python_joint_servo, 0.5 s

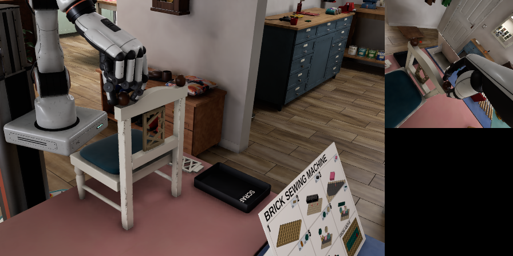R joints 47 16 69 5 85 -79, 560 -371 1145, 0 -1 -100, 100 6 0, 6, tips 3 48 177, 38 89 178, 10 62 99, -14 58 89, -31 58 79. Torso joints 410. Base. Camera 955 -1099 1460, -26 86 -44, 95 31 5
arm.servo_j([0.826, 0.279, 1.200, 0.079, 1.484, -1.379])
arm.gripper.move(0.006)
arm.move_thumb(0.003, 0.048, 0.177)
arm.move_index(0.038, 0.089, 0.178)
arm.move_middle(0.010, 0.062, 0.099)
arm.move_ring(-0.014, 0.058, 0.089)
arm.move_little(-0.031, 0.058, 0.079)
torso.move(0.410)
base.move(0.000, 0.000, 0.000)

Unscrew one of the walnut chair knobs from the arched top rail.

arm.gripper.move(0.000)
arm.move_thumb(0.022, 0.054, 0.175)
arm.move_index(0.023, 0.082, 0.175)
arm.move_middle(0.010, 0.062, 0.098)
